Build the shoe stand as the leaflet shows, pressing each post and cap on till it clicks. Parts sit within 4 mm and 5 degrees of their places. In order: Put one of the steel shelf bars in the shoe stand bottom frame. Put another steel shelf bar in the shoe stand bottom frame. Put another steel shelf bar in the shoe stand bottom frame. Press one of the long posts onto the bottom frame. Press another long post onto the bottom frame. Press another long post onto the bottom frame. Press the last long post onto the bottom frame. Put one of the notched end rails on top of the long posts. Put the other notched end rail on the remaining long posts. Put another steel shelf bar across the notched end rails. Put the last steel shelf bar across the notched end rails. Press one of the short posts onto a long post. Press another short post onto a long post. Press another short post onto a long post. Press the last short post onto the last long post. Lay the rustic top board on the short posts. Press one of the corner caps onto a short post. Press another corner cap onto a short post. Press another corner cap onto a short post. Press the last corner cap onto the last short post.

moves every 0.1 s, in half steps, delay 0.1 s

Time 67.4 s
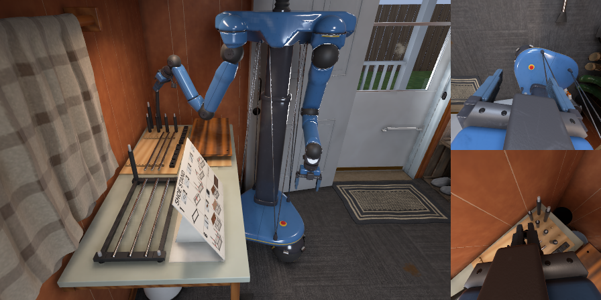C530 R392607622438573529547504588011e471630591 L603707513500600500402500518094e616629590

R507520391502464501500
R508524391502464501500
R510526392504464502500
R512528393504464500500
R514528394503464499500
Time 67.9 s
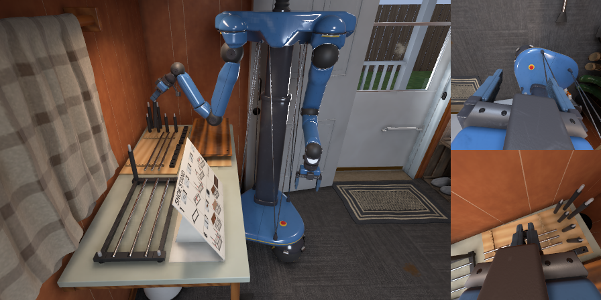C530 R394612591430571509514501599011e482635582 L603707513500600500402500518094e616629590

R515526392502464501500
R519524392503464499500
R521524393503464499500
R525522395503464499500
R529522394503464499500
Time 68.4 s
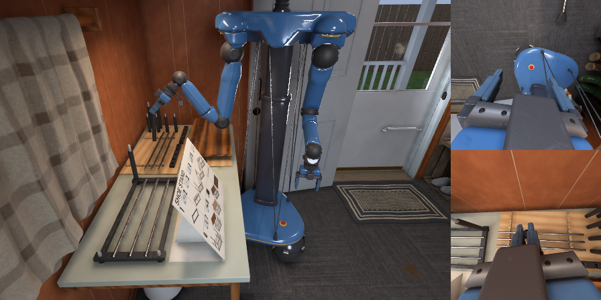C530 R399620561431571487479498598011e493637578 L603707513500600500402500518094e616629590

R534520394503462499500
R537518396502462496500
R543514399502464496500
R548510401502464496500
R557506405503462495500
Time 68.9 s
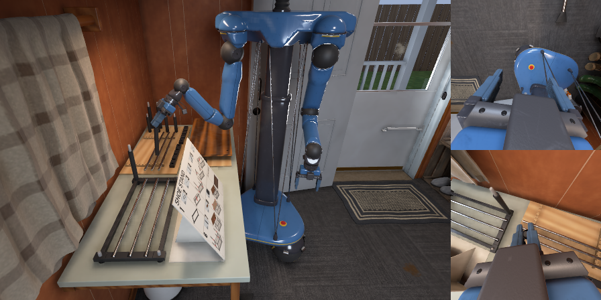C530 R410625532441573466447496585011e497638576 L603707513500600500402500518094e616629590

R565502411502464492500
R569500413502464492500
R571500414502464492500
R568502419502466492500
R561504431501470494500
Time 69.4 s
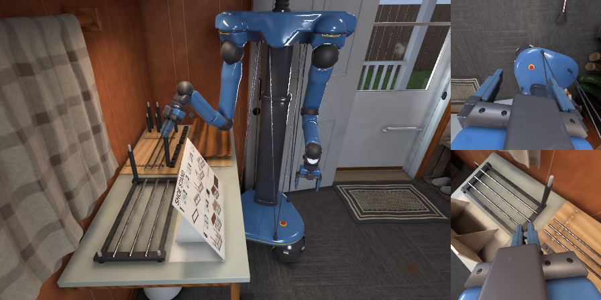C530 R428626507460577451421498561011e495637572 L603707513500600500402500518094e616629590

R538514456502480496500
R517524482501492498500
R504520495
R501510498500498500500
hold
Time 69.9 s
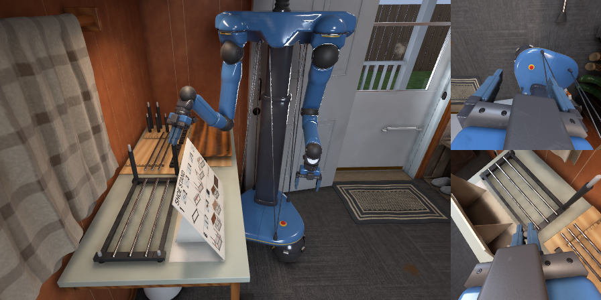C530 R438630497470579446412500548011e497637571 L603707513500600500402500518094e616629590

hold
hold
hold
hold
R498502504
R498504504
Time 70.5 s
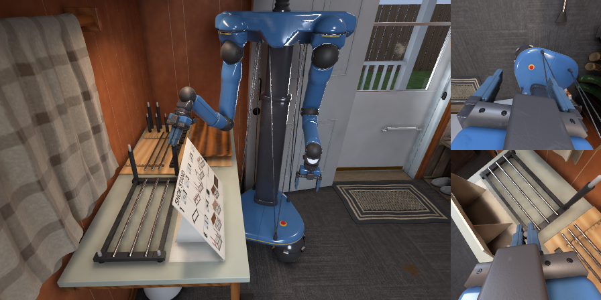C530 R438631496471579446412500547011e497637571 L603707513500600500402500518094e616629590

R499504502
hold
hold
hold
hold
R500506500
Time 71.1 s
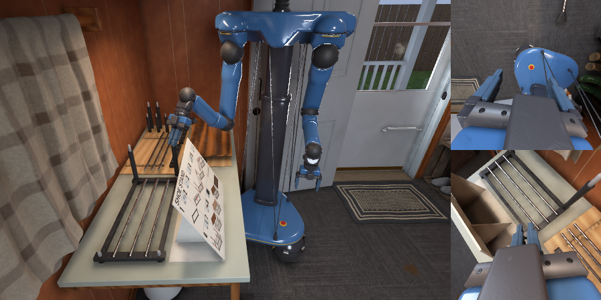C530 R437632497471579446412500547011e497637572 L603707513500600500402500518094e616629590

R500512500
R500516500
R500518500501500498500
R500522500
R500526500503500497500
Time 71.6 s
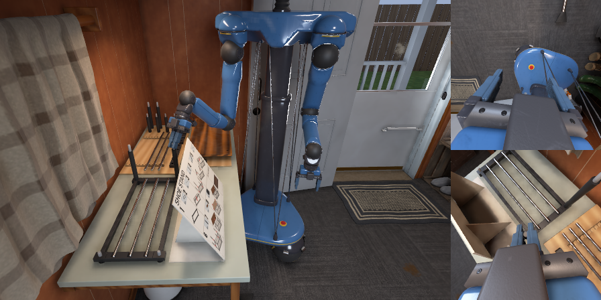C530 R437636497472579446412500547011e499638573 L603707513500600500402500518094e616629590

R499526502507500494500
R499534502508500493500
R499536502
R497534501508502493500
hold
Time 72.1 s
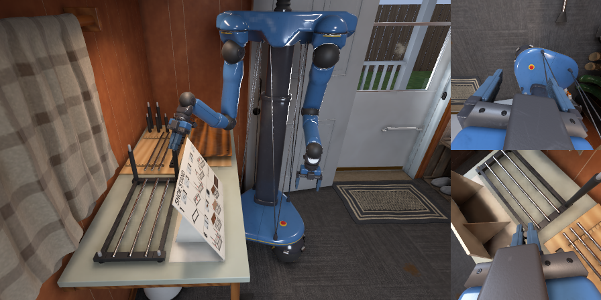C530 R437637497472580447412500547011e499637573 L603707513500600500402500518094e616629590

R497534501508500493500
hold
R497532501
R497524501504500495500
R498512499503500499500
R500502500500500500500
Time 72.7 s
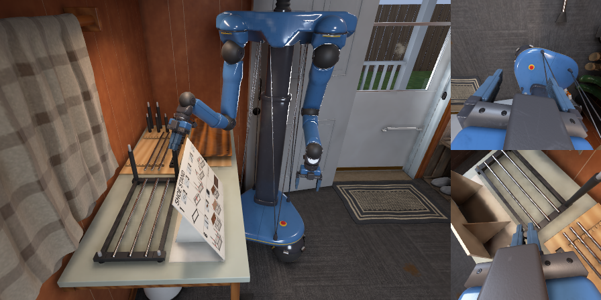C530 R437637497472580447412500547011e499638573 L603707513500600500402500518094e616629590

R500494500497500501500
R500492500
hold
hold
R500496500497500501525
R500498500
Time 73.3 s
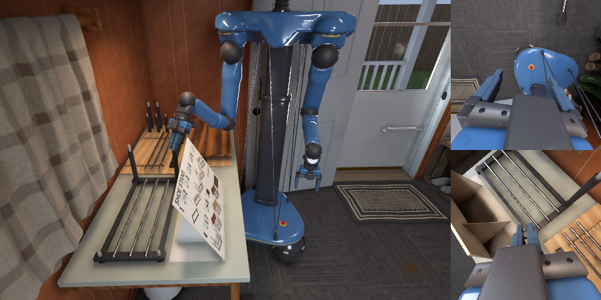C530 R437637497472580447412500547011e499638573 L603706513500600500402500518094e616629590

hold
R501496503
R508484512
R509470524500502500500
R497464545500510500500
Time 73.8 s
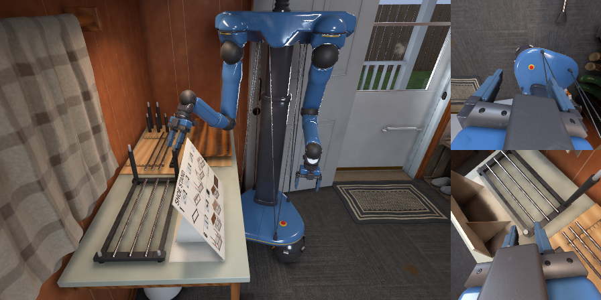C530 R438634499471579446412500548036e499638574 L603707513500600500402500518094e616629590

R478466562499518502500
R457478575501526503500
R438490581501532503500
R430496584501536503500
R432496585501538503500
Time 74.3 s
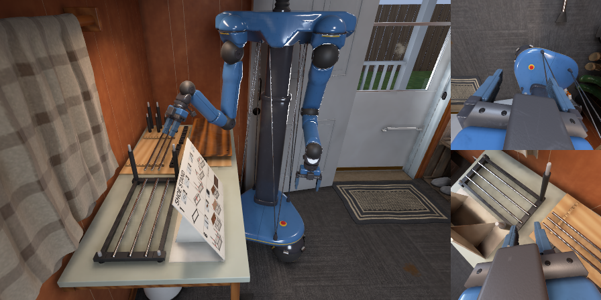C530 R427628518459579454425499566036e499638576 L603707513500600500402500518094e616629590

R436498585501536503500
R439500589501536503500
R444506591501538503500
R452510594501538503500
R458508600501536503500
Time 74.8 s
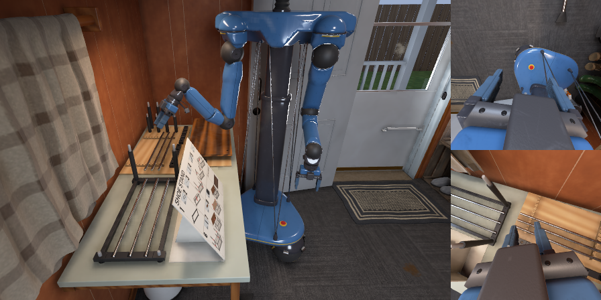C530 R411628542444578472452498588036e498638577 L603707513500600500402500518094e616629590

R462506601501536503500
R465504603501536503500
R467502604501536503500
R469502600501536503500
R471502595501534503500
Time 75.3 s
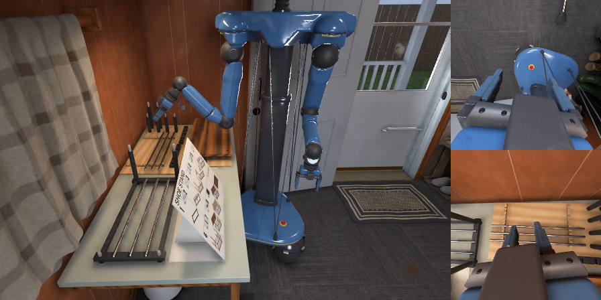C530 R400629570436576492484497599036e498638579 L603707513500600500402500518094e616629590

R479500574502526501500
R486500549502518501500
R494500523
hold
hold
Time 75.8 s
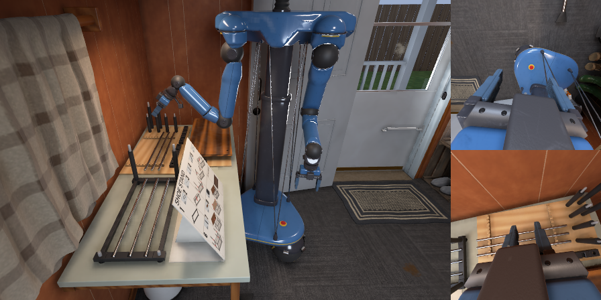C530 R396630585435576504502497600036e495637580 L603707513500600500402500518094e616629590

hold
B504503498
B512508494
B521513489
B528518485
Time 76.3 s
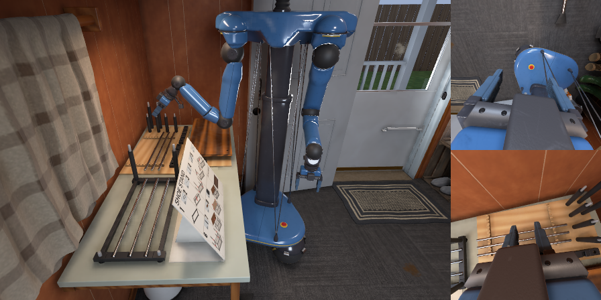C530 R397630584435576504503497600036e496637578 L603706510500600500402500519094e617629587

B534522483
B539525481
R500498500500502500500 B541526479
B541526478
R498500499 B540526479
